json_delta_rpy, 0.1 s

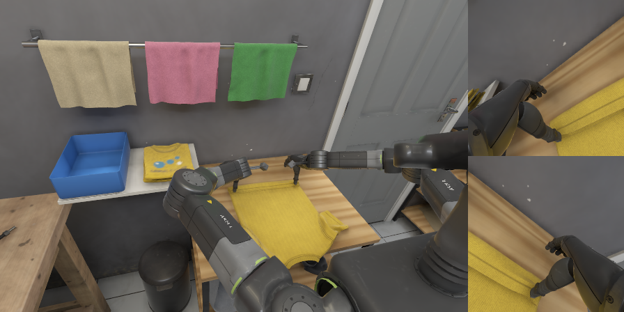R 684 -140 37, 19 0 -98, 98 0 19, 90, tips 15 -6 125, 21 99 125, 4 99 125, -13 100 122, -28 99 105. L 685 143 40, 18 0 -98, -98 1 -18, 90, tips 15 6 124, 21 -99 125, 4 -99 126, -13 -100 122, -28 -99 105. Base. Camera -74 375 731, 78 -24 -58, -25 -97 6

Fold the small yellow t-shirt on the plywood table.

{"right": {"position": {"x": 1.3, "y": 0.1, "z": 0.3}, "rotation": {"roll": 0.0, "pitch": -0.5, "yaw": 0.0}}, "left": {"position": {"x": 1.4, "y": 0.0, "z": 0.5}, "rotation": {"roll": -0.1, "pitch": -0.4, "yaw": 0.0}, "grip": 0.94}}
